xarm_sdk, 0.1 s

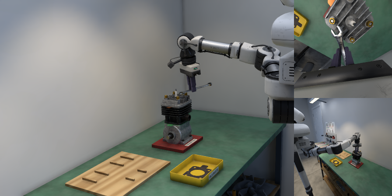R 738 -323 270, -5 -13 -99, 83 -56 3, 13. Base. Camera -60 1241 680, 54 -80 -25, -84 -55 -6
arm.set_servo_cartesian([737.8, -322.6, 270.2, 178.1, 7.6, 55.5])
arm.set_gripper_position(102)
base.move(0.0, 0.0, 0.0)

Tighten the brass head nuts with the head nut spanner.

arm.set_servo_cartesian([738.1, -321.6, 269.6, 178.0, 7.6, 55.6])
arm.set_gripper_position(0)
